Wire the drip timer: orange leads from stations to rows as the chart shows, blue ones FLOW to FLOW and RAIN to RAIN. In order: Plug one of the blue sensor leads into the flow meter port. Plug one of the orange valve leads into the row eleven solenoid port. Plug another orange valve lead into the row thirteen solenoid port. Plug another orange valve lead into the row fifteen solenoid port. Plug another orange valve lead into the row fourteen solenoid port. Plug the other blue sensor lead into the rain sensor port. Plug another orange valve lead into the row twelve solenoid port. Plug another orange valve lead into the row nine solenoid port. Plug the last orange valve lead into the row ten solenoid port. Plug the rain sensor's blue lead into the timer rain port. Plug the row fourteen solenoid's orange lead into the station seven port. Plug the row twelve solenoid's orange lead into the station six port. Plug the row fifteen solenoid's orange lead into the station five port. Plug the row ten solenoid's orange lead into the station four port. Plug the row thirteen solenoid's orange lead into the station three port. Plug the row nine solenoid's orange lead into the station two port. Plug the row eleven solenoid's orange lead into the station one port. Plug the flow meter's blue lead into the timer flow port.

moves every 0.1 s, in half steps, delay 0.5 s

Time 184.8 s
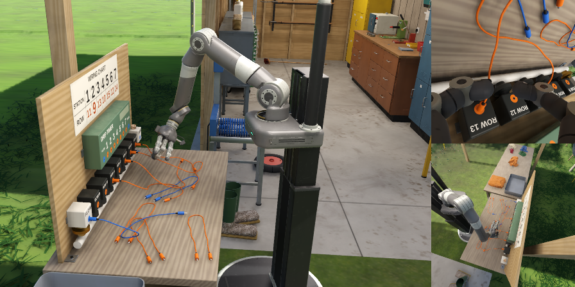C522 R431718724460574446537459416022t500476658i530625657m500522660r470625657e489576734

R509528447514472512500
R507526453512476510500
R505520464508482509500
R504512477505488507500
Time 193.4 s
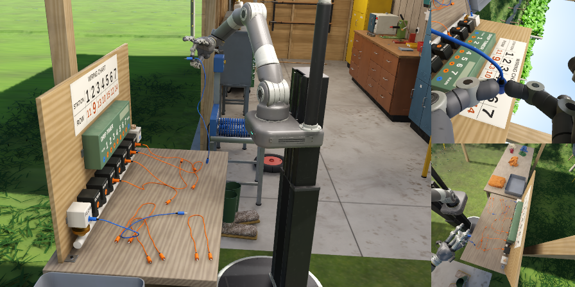C522 R473603778454524414498403475006t500483659i530594677m500512661r470594677e544548755

R491616516518506500500t500516489m500476483r500501499
R490616518520506499500t500518487m500473480
R486616519521506500500t500520486m500470477
R482614521521506500500t500522484m500467474
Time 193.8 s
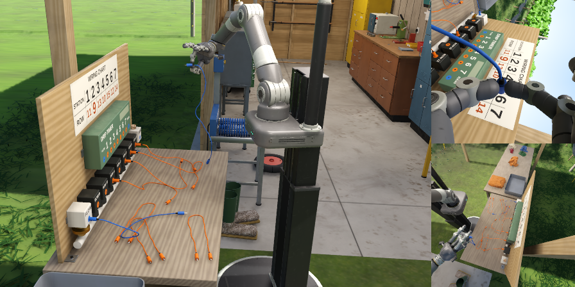C522 R473614779453528416498405470006t500483659i530594677m500512661r470594677e540550755

R475612523521506500500
R469612523521506500500t500523483e442554508
R463612524521506500500e442558506
R458608524520506501500e447560507
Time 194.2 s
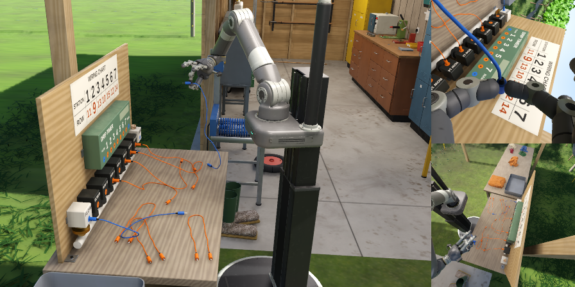C522 R470642783449538423498410457006t500483659i530595676m500512661r470594676e526559759

R452606525521506503500e451560505
R449604525521506503500
R443602522521506503500
R436598522521506503500
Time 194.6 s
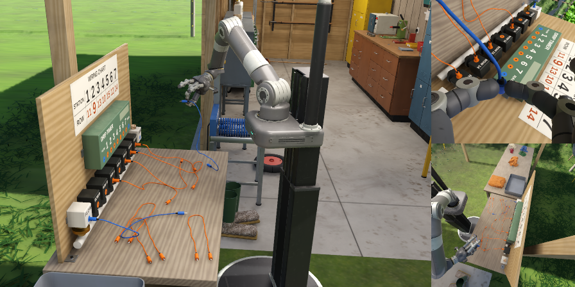C522 R466664787447547430497416446006t500483659i530595676m500512661r470595676e518568761

R430594519521506503500
R426590515520506501500
R429580512517506502500
R431568509516506503500
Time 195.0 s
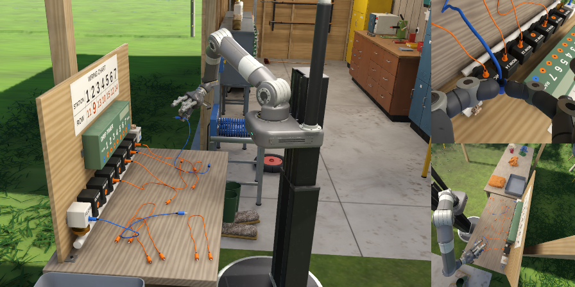C522 R454691794443557440496426433006t500483659i530595676m500512661r470595676e505586764

R435548507513504503500
R435528505509504502500
R444512504
R457504500
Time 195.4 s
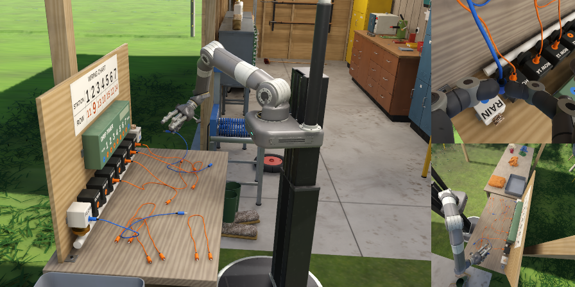C522 R441710797442563449496435424006t500483659i530595676m500512661r470595676e498597763

R476498500
R490498499t500519486i500497501m500471479r500497501
Rt500516489i500492503m500476483r500493503
Rt500513491m500481487r500493503
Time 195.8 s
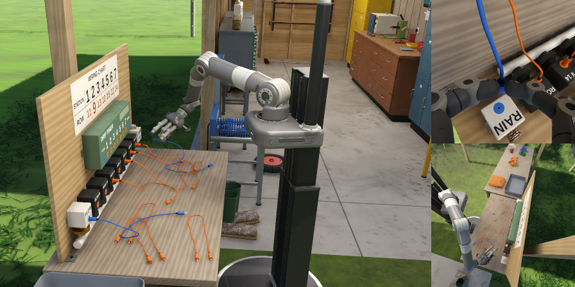C522 R427722799440567456495442419006t500483659i530595676m500512661r470595676e493609761

Rt500511492i500498501m500483489r500498501
R492494503i500503499r500502499
R479488509501500498500i500505498r500504498
R470486511500500497500
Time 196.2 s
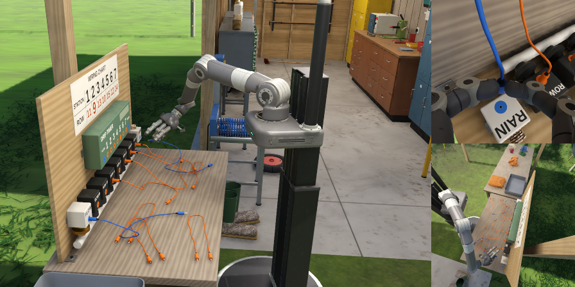C522 R421723799439567457495443418006t500483659i530593677m500512661r470593676e492611760

R462488510500500497500
R465492507i500502499r500502500
R470496504
R477498502500500500500
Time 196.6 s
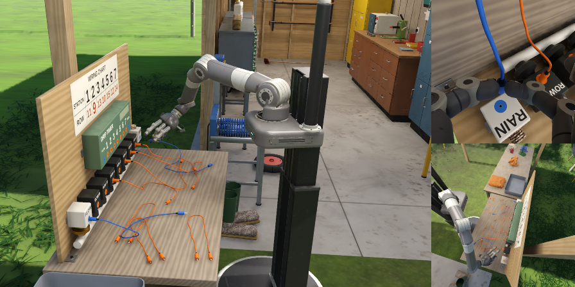C522 R420722800439567457494443418006t500483659i530589678m500512661r470589678e492611760

R485498503
R489500501
R489500501t500512492r500500499
R489500501t500514491i500501500m500479487r500501499
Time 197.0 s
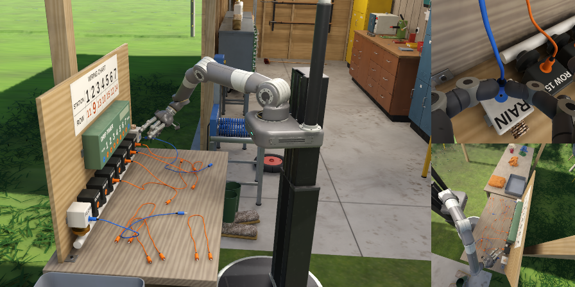C522 R413720802440568457494443418006t500483659i530593677m500512661r470593677e491614760

Rt500516489m500476483
R493500499t500518487m500473480
R493498499t500520486m500470478
R492498501t500522484m500467474
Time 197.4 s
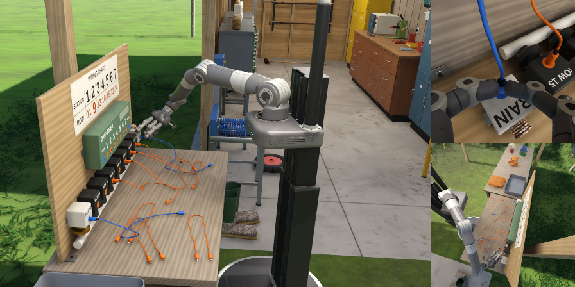C522 R409719802441568457494443418006t500483659i530594676m500512661r470594677e491618760

R490500499
R489500498t500523483
R487498499
R487498499
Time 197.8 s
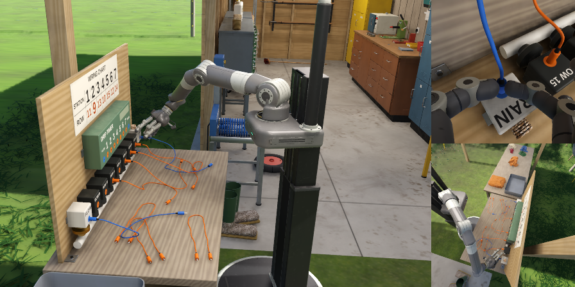C522 R408719802441568457494443418006t500483659i530595676m500512661r470595676e491618761

hold
hold
R484500500
R480498499
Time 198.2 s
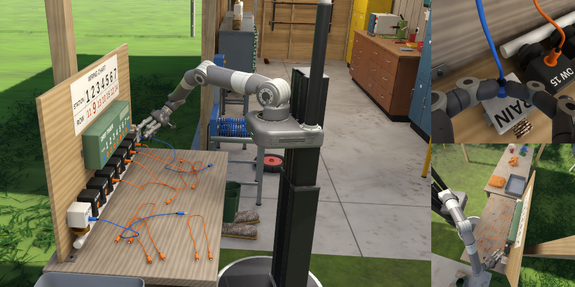C522 R408719802441568457493443418006t500483659i530595676m500512661r470595676e491619761

R477498499
R476498497
R481502497
R486500498
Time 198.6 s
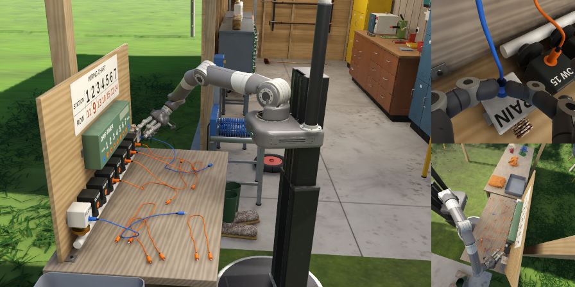C522 R408719802441568457493443418006t500483659i530595676m500512660r470595676e491619761

hold
hold
R493498499t500512493m500481489
R497498500t500499500m500499500
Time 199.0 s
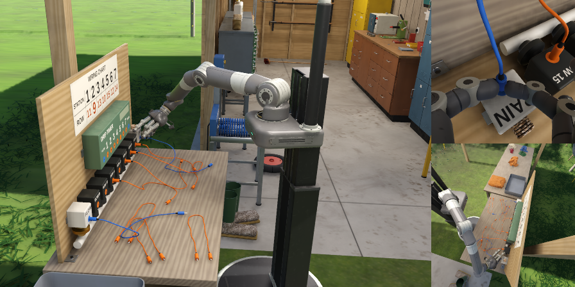C522 R405719802441568457493443418006t500483659i530595676m500512660r470595676e491621761

Rt500498500m500501500
Rt500497500m500503500
Rt500496500m500505500
R504500498i500507497m500505500r500507497
R515502497500500503500t500499499i500516491r500516491
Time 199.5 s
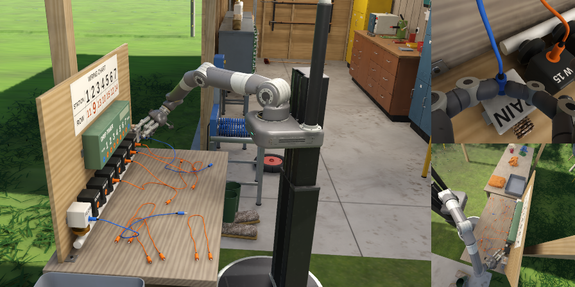C522 R405719802441568457493443418006t500483659i530595676m500511660r470595676e491621761

R524504494500500506500t500501499i500517490r500517491
R523510491i500516490r500516490
R515514489500500503500i500514490r500514490
R505510491i500511491r500511491
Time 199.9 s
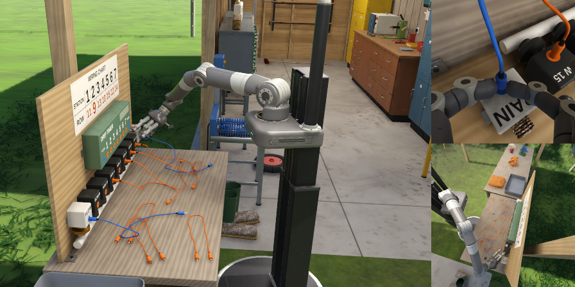C522 R405719802441568457494443418013t500479659i530596676m500516660r470596675e491621761

Ri500507494
hold
Rr500502498
Rt500505500i500501499m500495500
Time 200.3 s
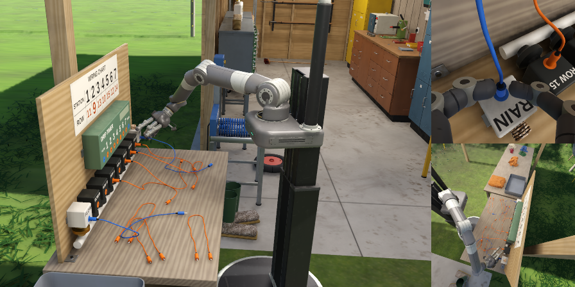C522 R409721801439566457495443418014t500480658i530615665m500517660r470615665e491618760

hold
Rt500505500m500495500
Rt500500499m500495500
Rm500495500
Rt500503498i500499501m500494497r500499501
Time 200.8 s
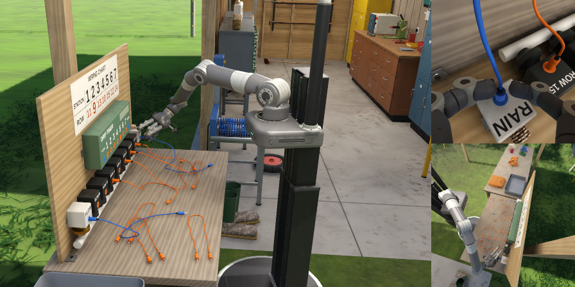C522 R409722800438566457495443418014t500480658i530624657m500517660r470624658e491617760

Rt500510495i500494505m500487491r500495504
Rt500517491i500493506m500478484r500493506
Rt500517490i500492506m500476482r500492506
Ri500492506m500476483r500492506
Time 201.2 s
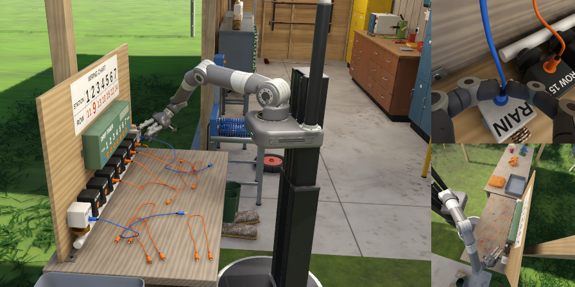C522 R409722800438566457495443418005t500484658i530625657m500512661r470624657e491617760

Rt500517489i500492506m500474481r500492506
R494496500t500519488i500492505m500471478r500492505
R486496501t500521486i500492505m500469475r500492505
R479494500i500492505r500492505
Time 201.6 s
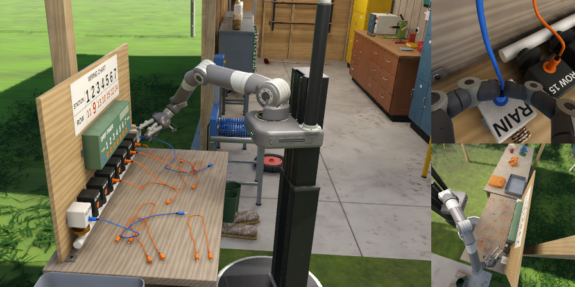C522 R409722800438566457495443418000t500485657i530620661m500509659r470621660e491617760

R473492501i500492505r500492505
R466492500i500492505r500492504
R465490501i500492504r500492504
R467488501
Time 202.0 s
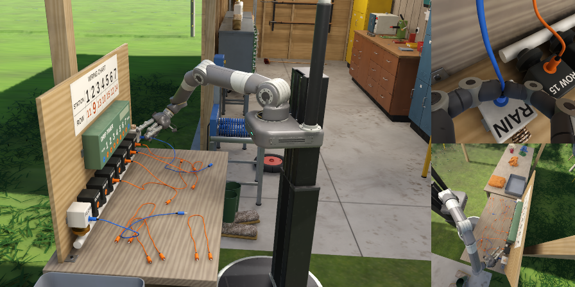C522 R409722800439566457495443418000t500487657i530609668m500509659r470609668e491618760

hold
hold
R483494501502500501500t500517489i500502499m500472480r500499501
R496498502500500500500t500507495i500513493m500486491r500509495
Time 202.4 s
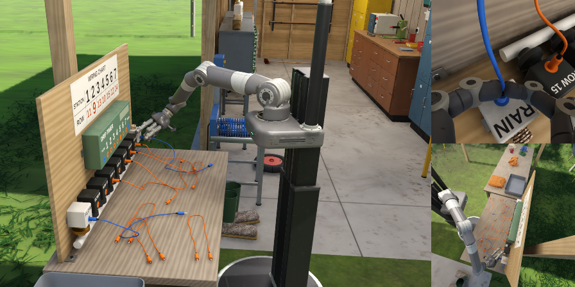C522 R408722800439567457495443418000t500487656i530600674m500509659r470600674e491620760

R499500502t500494500i500524485m500505499r500515492
Rt500490502i500523485m500512501r500520487
Rt500489503i500515488m500514502r500516489
R500500500t500490502i500508493r500511491
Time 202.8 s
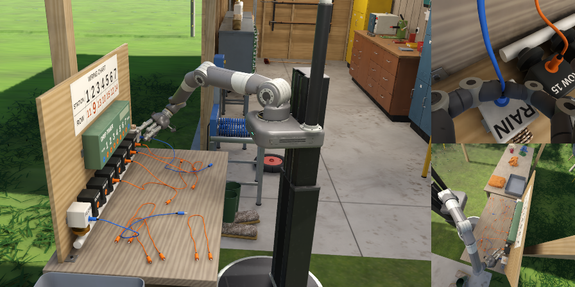C522 R408722800439566457495443418000t500487656i530596676m500509659r470599674e491619760

R506494505t500496500m500503501r500507494
R509488511t500500499
R509482511
R512478510t500501500m500499500
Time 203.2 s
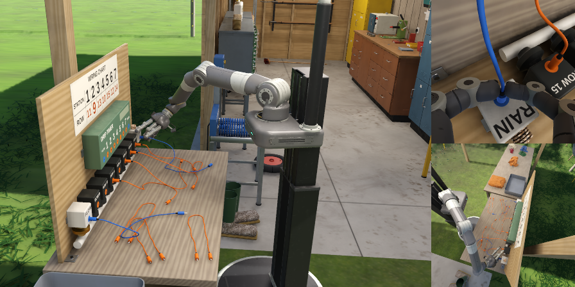C522 R408722800439566457495443418008t500483656i530617664m500513658r470613666e491619760

R519476506
R531476501
R548466497
R562454496
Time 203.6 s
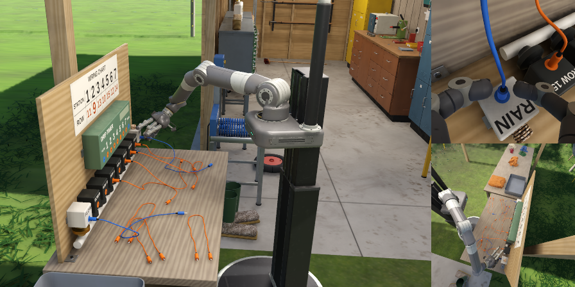C522 R409721802439566457495443418024t500475658i530624657m500522660r470624657e491619761

R570450492
R570454484501496498500e507432482
R551470454503486497500e495448472
R530490420504478498500e484460460
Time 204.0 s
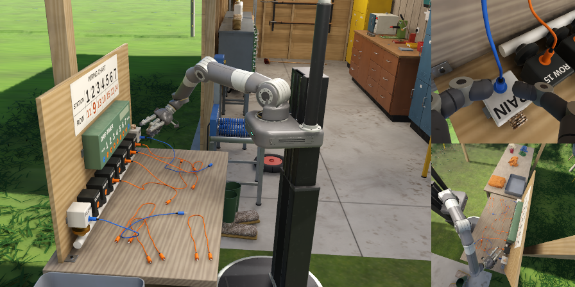C522 R415715803439566457495443418022t500476658i530624657m500521660r470625657e493609761

R514506401506474500500e475472452
R508512396506470500500
R505514396506470500500
R504514395506470500500
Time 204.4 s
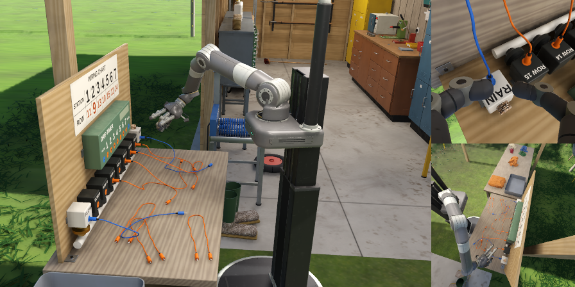C522 R428706802439567458495443418022t500476658i530624657m500521660r470625657e494597759

R504514395506470500500
R504514395507472501500
R504514395506472502500
R504512395506472502500
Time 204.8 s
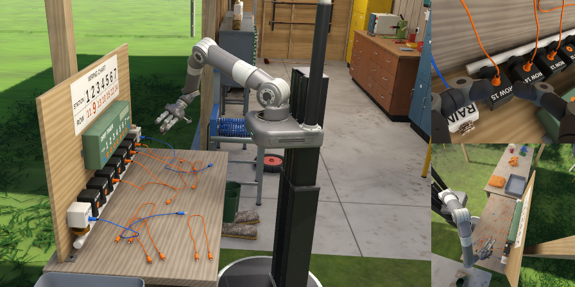C522 R433706779449569449513448416022t500476658i530624657m500521660r470625657e488588746

R504512395506470502500
R504514395506470502500e480496432
R504514395506472502500
R504514395505472504500
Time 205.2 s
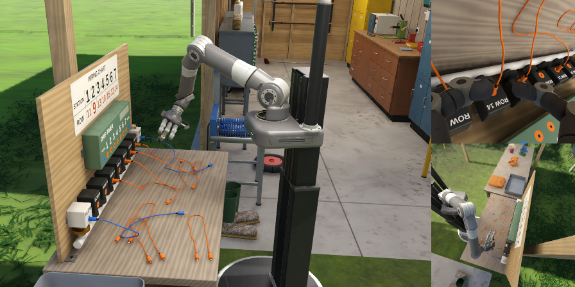C522 R434710756460571443532452418022t500476658i530624657m500521660r470625657e483585733

R504512395505472504500
R505512396505472504500
R504514395505472504500
R504514395505472504500
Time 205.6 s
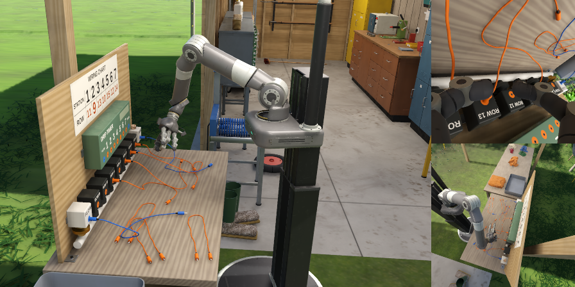C522 R435712735469573439548457424022t500476658i530624657m500521660r470625657e480583722

R504514395505472504500e496504428
R504512395503472505500e499504428
R504512395503472505500e502504433
R504512395503472505500e505504436
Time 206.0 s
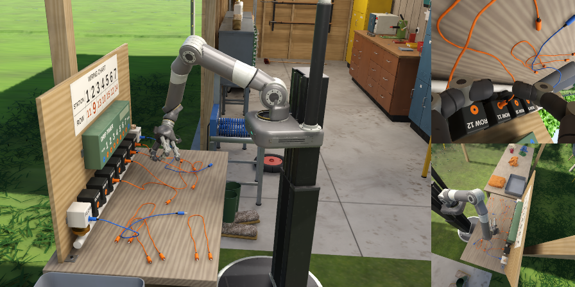C522 R436716709482575436567462436022t500476658i530624657m500521660r470625657e478582704

R504514395502472507500e507506434
R504514395502472507500
R505514396503474505500
R505514396502474507500
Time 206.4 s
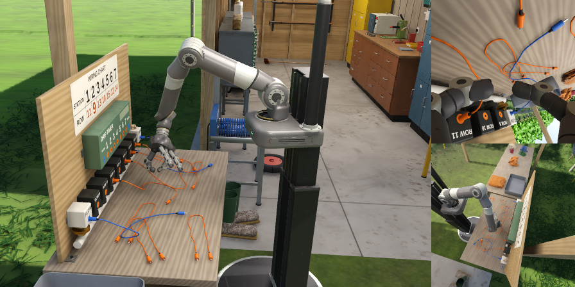C522 R437719686493576436580466451022t500476658i530624657m500521660r470625657e478582689

R504512395502472507500
R504512395502472507500
R505514393500472506500
R507514395499472507500
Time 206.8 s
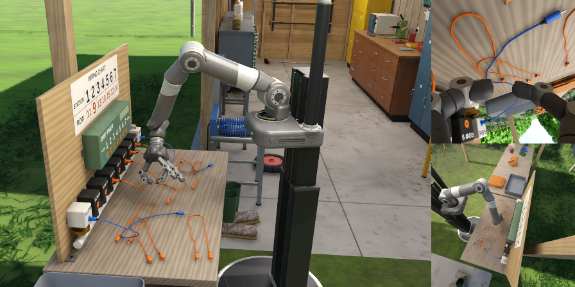C522 R438721666502577437590471467022t500476658i530624657m500521660r470625657e479584678

R505512396499474507500e519524442
R504512395499474507500
R505514393499472507500
R505514393499472507500
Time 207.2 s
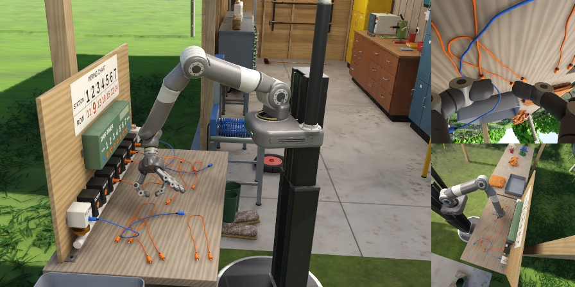C522 R440725639512579440596476489022t500476658i530624657m500521660r470625657e482588662

R505514396499472507500
R505512396498474509500
R504512400496476507500
R505510412498478506500
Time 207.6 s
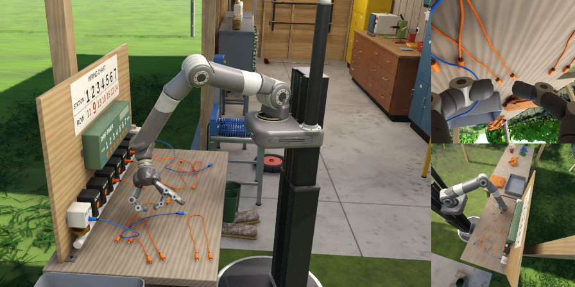C522 R441728619520579443598480507022t500476658i530624657m500521660r470625657e485593653

R503508436498484506500
R501504459499490504500
R500502482499496502500
hold
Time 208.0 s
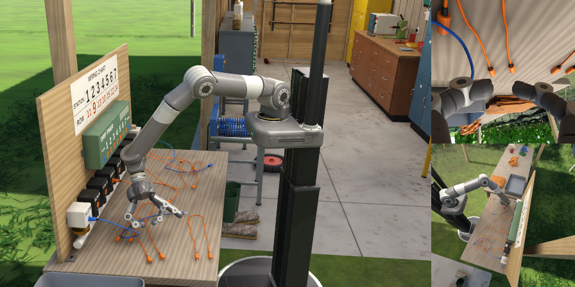C522 R442731596528580447595486528022t500476658i530624657m500521660r470625657e488601643

hold
hold
hold
R502512494
